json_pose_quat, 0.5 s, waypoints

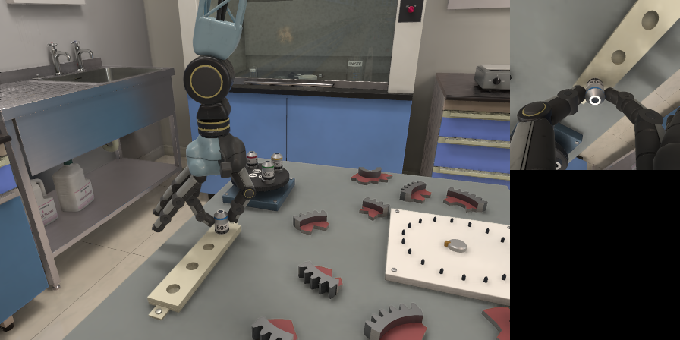R 693 -62 54, 0 -1 -100, 89 45 0, 25, tips 0 -25 176, 30 124 157, 0 23 179, -30 124 157. Camera 463 552 428, 22 -89 -39, -97 -23 -3
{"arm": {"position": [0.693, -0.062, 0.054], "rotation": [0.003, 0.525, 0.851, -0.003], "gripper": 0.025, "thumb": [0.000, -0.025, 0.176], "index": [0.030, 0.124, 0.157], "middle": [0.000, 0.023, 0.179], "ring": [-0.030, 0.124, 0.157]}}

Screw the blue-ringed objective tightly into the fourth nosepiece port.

{"arm": {"position": [0.693, -0.063, 0.077], "gripper": 0.007, "thumb": [0.000, 0.004, 0.162], "index": [0.030, 0.109, 0.169], "middle": [0.000, -0.022, 0.153], "ring": [-0.030, 0.109, 0.169]}}
